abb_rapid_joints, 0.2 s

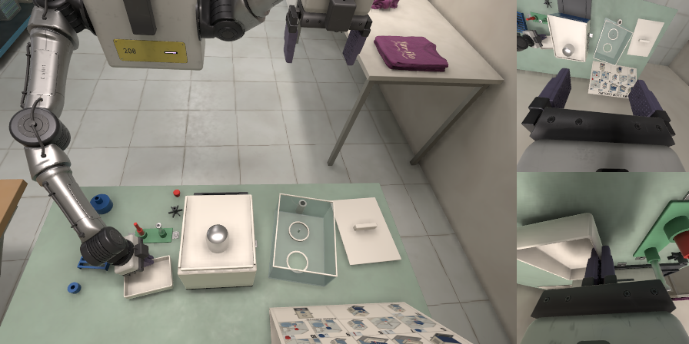R joints 69 4 -102 40 108 -58 -73, 626 -10 40, -6 34 -94, -98 -20 0, 2. L joints 153 47 -134 82 127 -104 23, 477 392 637, 0 0 -100, 0 100 0, 94. Torso joints 321. Base. Camera 894 244 877, -58 10 -81, 6 99 8
T_ROB_R: MoveAbsJ [69.2,4.0,-102.4,39.9,107.5,-57.5,-72.7], vmax, fine, tool0;
T_ROB_R: g_MoveTo 2.3;
T_ROB_L: MoveAbsJ [153.4,46.8,-134.0,82.0,127.0,-104.0,23.4], vmax, fine, tool0;
T_ROB_L: g_MoveTo 94.0;
Set_torso [321.3];
Set_base [0.0,0.0,0.0];

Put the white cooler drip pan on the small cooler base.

T_ROB_R: MoveAbsJ [75.1,9.8,-106.4,54.5,107.9,-55.3,-62.9], vmax, fine, tool0;
T_ROB_R: g_MoveTo 0.0;
T_ROB_L: MoveAbsJ [153.4,47.0,-134.0,82.3,127.0,-103.8,23.6], vmax, fine, tool0;
Set_torso [322.7];
Set_base [0.0,-0.1,0.0];
